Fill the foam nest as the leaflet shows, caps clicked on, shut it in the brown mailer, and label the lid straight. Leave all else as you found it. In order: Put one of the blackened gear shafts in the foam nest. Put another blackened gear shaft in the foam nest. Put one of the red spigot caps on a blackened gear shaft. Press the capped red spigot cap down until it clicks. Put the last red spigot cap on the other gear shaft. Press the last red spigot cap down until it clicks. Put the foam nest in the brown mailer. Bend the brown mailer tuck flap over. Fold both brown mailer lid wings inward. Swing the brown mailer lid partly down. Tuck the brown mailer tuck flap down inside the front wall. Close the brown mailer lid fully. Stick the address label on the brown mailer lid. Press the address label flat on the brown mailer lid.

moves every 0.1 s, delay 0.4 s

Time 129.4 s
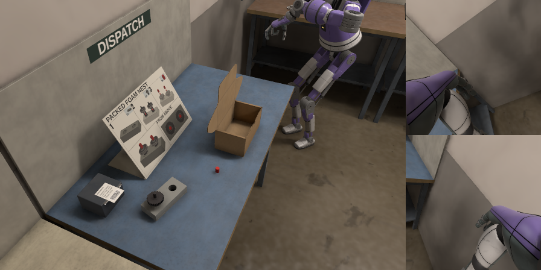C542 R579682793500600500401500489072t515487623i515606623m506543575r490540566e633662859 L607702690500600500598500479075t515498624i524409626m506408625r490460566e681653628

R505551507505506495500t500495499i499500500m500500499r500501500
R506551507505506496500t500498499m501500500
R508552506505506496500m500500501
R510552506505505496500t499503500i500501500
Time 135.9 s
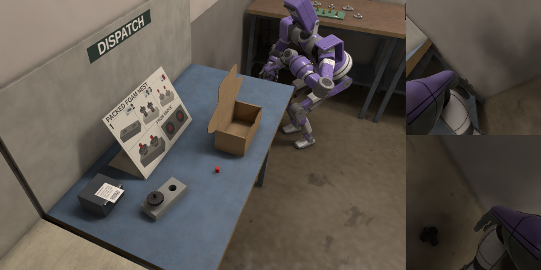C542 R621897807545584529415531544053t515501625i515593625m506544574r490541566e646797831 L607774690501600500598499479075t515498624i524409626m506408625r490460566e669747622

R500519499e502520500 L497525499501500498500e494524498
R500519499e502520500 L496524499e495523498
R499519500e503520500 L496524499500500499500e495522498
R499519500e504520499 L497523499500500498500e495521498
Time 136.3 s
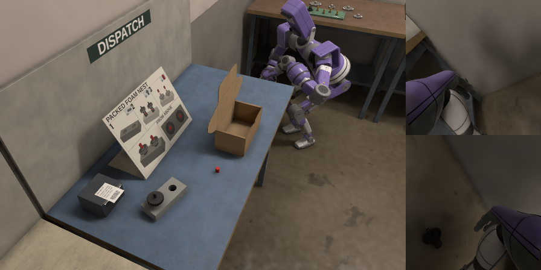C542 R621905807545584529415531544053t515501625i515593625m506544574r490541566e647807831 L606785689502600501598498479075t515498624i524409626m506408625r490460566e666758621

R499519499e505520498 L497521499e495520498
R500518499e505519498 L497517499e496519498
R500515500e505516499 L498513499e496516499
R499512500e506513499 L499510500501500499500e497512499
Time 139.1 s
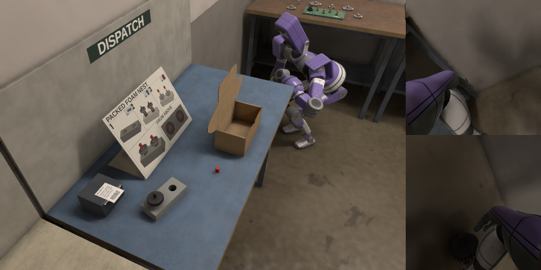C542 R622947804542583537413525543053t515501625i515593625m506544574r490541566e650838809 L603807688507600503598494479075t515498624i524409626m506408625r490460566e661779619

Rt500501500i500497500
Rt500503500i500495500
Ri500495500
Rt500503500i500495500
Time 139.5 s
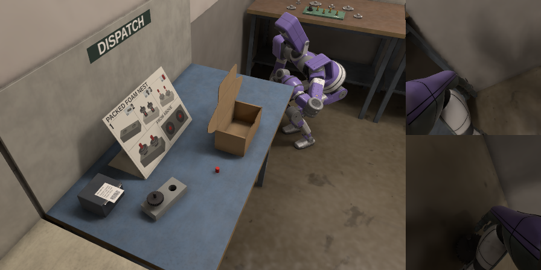C542 R622951804542583537413525543053t515501625i515593625m506544574r490541566e649839804 L603807688507600503598494479075t515498624i524409626m506408625r490460566e661779619

Rt500503500i500495500
Rt500503500i500495500
Rt500503500i500495500
Rt500503500i500495500
Rt500503500i500495500
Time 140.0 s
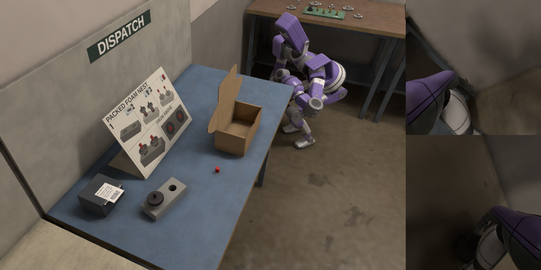C542 R622951804542583537413525543047t515503625i515588625m506544574r490541566e649839804 L603807688507600503598494479075t515498624i524409626m506408625r490460566e661779619

Rt500498500i500495500
Rt500503500
Rt500513500i501488499m500500497r500500497
Rt501524498i502481497
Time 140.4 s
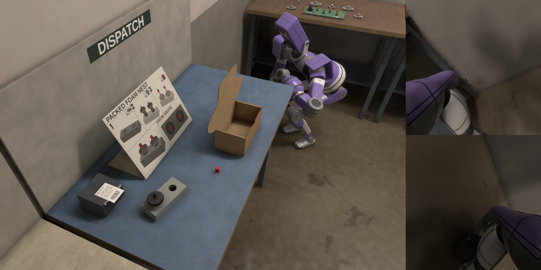C542 R622951804542583537413525543040t515507625i515581625m506544574r490541566e649839804 L603807688507600503598494479075t515498624i524409626m506408625r490460566e661779619

Rt501524497i502479496m500500497r500500497
Rt501525496i502477495m500500497r500500497
Rt501525497m500500497
Rm500500497r500500497
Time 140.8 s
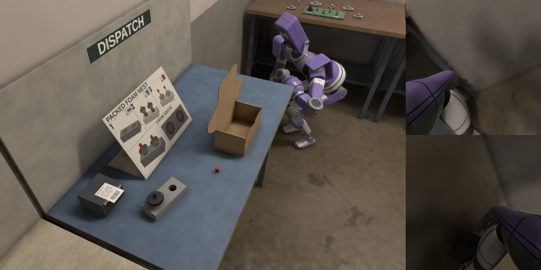C542 R622951804542583537413525543038t515507625i515578625m506544573r490541565e649839804 L603807688507600503598494479075t515498624i524409626m506408625r490460566e661779619

Rm500500497r500501497
hold
Rm500500497r500501497
R500499500 L500499500
R500496500m500500497r500501498e501497499 L500496500e499501502
R500492500e503494499 L500492500e499500503
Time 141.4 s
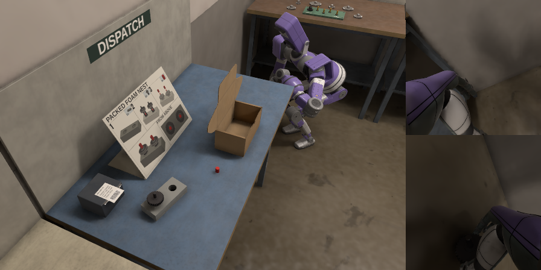C542 R622952804542583537413525543037t515508624i515578625m506544568r490541560e649839804 L603807688507600503598494479075t515498624i524409626m506408625r490460566e661779619

R500488500e505491500 L500489500e499496503
R500485499m500501499e506489501 L500486500e500492503
R499482499e506486500 L501483500e500489503
R499477499e507483502 L501479500e501486503
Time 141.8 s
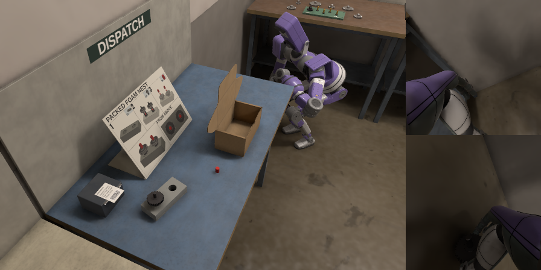C542 R622951804542583537413525543037t515509625i515578625m506544564r490542557e649839804 L603807688507600503598494479075t515498624i524409626m506408625r490460566e661779620

R499474500e508480503 L500476500e501483504
R498472500e508479504 L500473500e500481504
R499474499e507479502 L500475500e501481504
R499477500e505480499 L500478500e503481504
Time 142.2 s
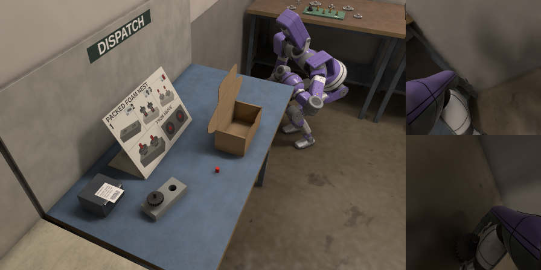C542 R622945804541583537413525543037t516509625i515578625m506544563r490543556e651834804 L603800688507600503598494479075t515498624i524409626m506408625r490460566e661776621

R499478500e503479497 L500479500500500501500e504481504
R499479500e502479496 L501480501e505481503
R499479499e502479496 L500480500e505480503
R499478499500500501500e502479497 L500479500e504480504
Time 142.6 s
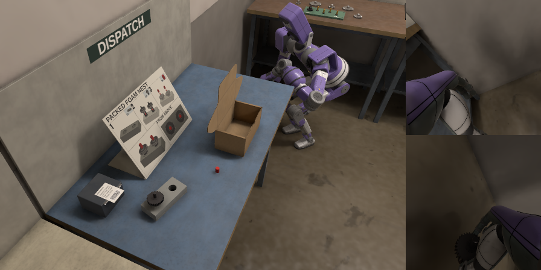C542 R622934804541583537413524543037t516509625i515578625m506545563r490543556e655825806 L603789688507600503598494479075t515498624i524409626m506408625r490460566e662768623

R499478500t499524497e502479497 L500479500e504480504
R499478500e501478495 L500479500e505479504
R500479500e500478495 L500481500e505480503
R499477499e501478496 L500478500e504479504
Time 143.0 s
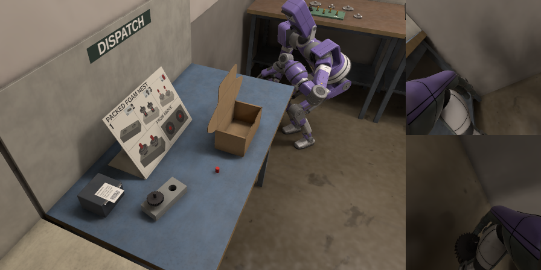C542 R621924804541583537413525543037t516509625i515578625m506545563r490543556e656815804 L603780689506600503598495479075t515498624i524409626m506408625r490460566e664759624

R499478499e501478496 L501479500e504479503
R500479500e500478495 L500480499e505479503
R500478500e500478496 L500480500e504480503
R499478500e500478496 L500479500e504479503
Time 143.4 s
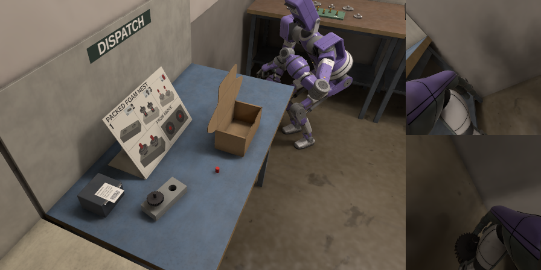C542 R621915804541584537413524543037t516509625i515578625m506545563r490543556e657806802 L603770689506600503598495479075t515498624i524409626m506408625r490460566e666750626

R500477499e501478497 L500478499e503479503
R500478499t498524497e501478497 L500480499e503480503
R500480500e500479496 L500481500e503481503
R499478500e501479498 L500479500e502480503
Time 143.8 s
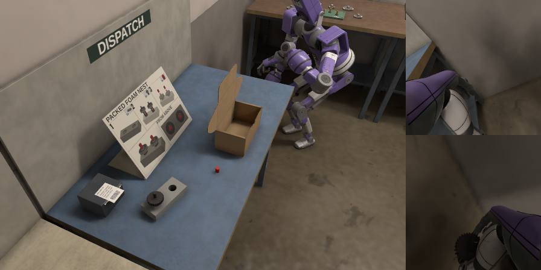C542 R621906804541584537413524543037t516509625i515578625m506545563r490543556e657796800 L603761689506600503598495479075t515498624i524409626m506408625r490460566e667741628

R500478500e501479499 L500479500e502480503
R500480500e500480497 L500481500e502481503
R500478500e501480498 L500480500e502480503
R500477499e502480500 L500479500e502480503
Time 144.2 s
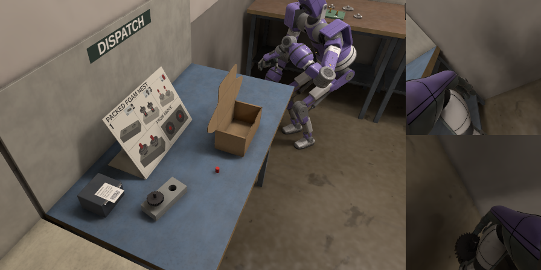C542 R621898804541584537413524543037t516509625i515578625m506545563r490543556e657787799 L603753688506600503598495479075t515498624i524409626m506408625r490460566e669732629

R500477499e502480500 L500478500e501480502
R500478500e502480500 L500478500e501480502
R500478500e502480500 L500479500e501481502
R500479500e502481499 L500480499e501482502
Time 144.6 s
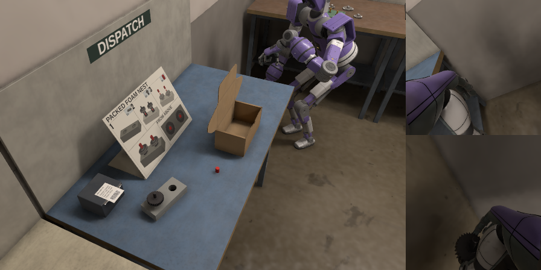C542 R621888804541584537413524543037t515509625i515578625m506545563r490543556e658777798 L603743688506600503598495479075t515498624i524409626m506408625r490460566e670723630

R499478499e501481499 L500480499e501481502
R499478500501500499500e502481500 L500479500e501481502
R500479500e502482500 L500480500e500482502
R500480500e503482501 L500481500e500482502
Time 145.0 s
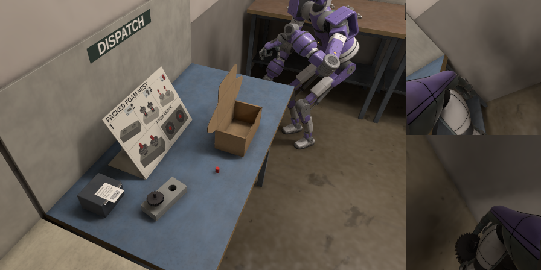C542 R621878804541584537413524543037t515509625i515578625m506545563r490543556e659768798 L603734689506600503598495479075t515498624i524409626m506408625r490460566e671714631

R500480500e502482500 L500482500e501483502
R499479500e502481500 L500481500e501482503
R500480500e502481499 L500480500e501482502
R500481500e502481499 L501481500e501483503
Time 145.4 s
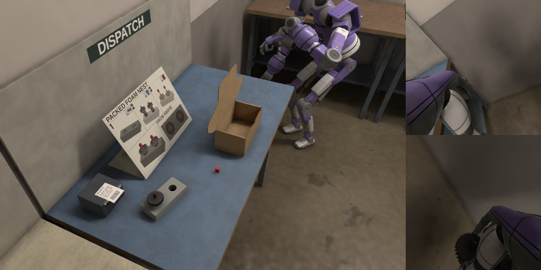C542 R621870804541583537413524543037t515509625i515578625m506545563r490543556e659760798 L603726688506600503598495479075t515498624i524409626m506408625r490460566e671706632

R501480500e501481499 L501481500e501483503
R500482499e498480496 L500484500e502483503
R500485499e494479491 L500487500e504484503
R500488500e493482491 L500490500e503487503
